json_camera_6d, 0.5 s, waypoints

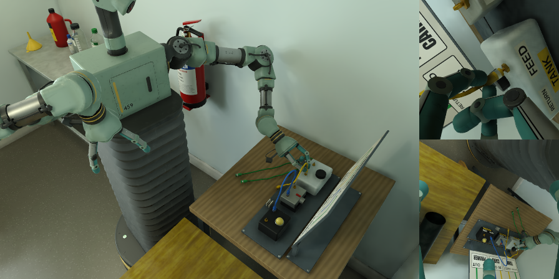R -252 20 885, 12 52 85, 60 -72 35, 142, tips 0 -82 147, 71 41 147, -71 41 147. L 382 115 1299, 63 76 -18, -27 43 86, 18, tips 0 -29 102, 10 -5 145, -10 -5 145. Base. Camera 1890, -4 -72 -69
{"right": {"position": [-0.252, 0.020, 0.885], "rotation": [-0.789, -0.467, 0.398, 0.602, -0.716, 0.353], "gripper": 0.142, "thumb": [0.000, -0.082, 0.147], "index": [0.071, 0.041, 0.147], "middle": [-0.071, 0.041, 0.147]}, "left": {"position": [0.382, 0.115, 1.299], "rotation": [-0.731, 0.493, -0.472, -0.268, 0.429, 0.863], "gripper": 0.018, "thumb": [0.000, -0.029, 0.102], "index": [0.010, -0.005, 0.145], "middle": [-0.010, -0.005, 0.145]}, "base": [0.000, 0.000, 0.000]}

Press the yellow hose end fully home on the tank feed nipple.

{"right": {"position": [-0.252, 0.020, 0.885], "rotation": [-0.789, -0.467, 0.398, 0.602, -0.717, 0.352], "gripper": 0.142, "thumb": [0.000, -0.082, 0.147], "index": [0.071, 0.041, 0.147], "middle": [-0.071, 0.041, 0.147]}, "left": {"position": [0.382, 0.115, 1.299], "rotation": [-0.731, 0.493, -0.472, -0.268, 0.429, 0.863], "gripper": 0.018, "thumb": [0.000, -0.029, 0.102], "index": [-0.010, 0.004, 0.134], "middle": [0.011, 0.004, 0.133]}, "base": [0.000, 0.000, 0.000]}
